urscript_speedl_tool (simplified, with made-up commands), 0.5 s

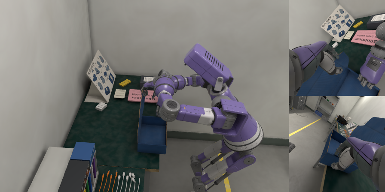R 173 1199 1469, -7 97 -24, -21 -25 -94, 32, tips 15 23 125, 21 70 125, 4 71 125, -13 71 121. L 79 1022 1453, -1 100 -1, 82 0 -57, 36, tips 15 -21 124, 22 -72 126, 4 -72 125, -12 -75 122. Base. Camera 2065, 2 58 82, 100 -4 0

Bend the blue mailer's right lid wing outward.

right: speedl(in_tool([-0.007, 0.020, -0.034, 0.00, -0.02, 0.09]), a=5)
right: rq_move(169)
right: set_thumb([0.000, 0.000, 0.000])
right: set_index([0.000, 0.000, 0.000])
right: set_middle([0.003, -0.005, -0.001])
right: set_ring([0.000, 0.000, 0.000])
left: speedl(in_tool([-0.089, 0.117, 0.046, 0.18, 0.03, 0.34]), a=5)
left: rq_move(160)
left: set_thumb([0.000, 0.000, 0.000])
left: set_index([0.000, 0.000, 0.000])
left: set_middle([0.000, 0.000, 0.000])
left: set_ring([0.001, 0.003, -0.001])
set_base([0.000, 0.000, 0.000])
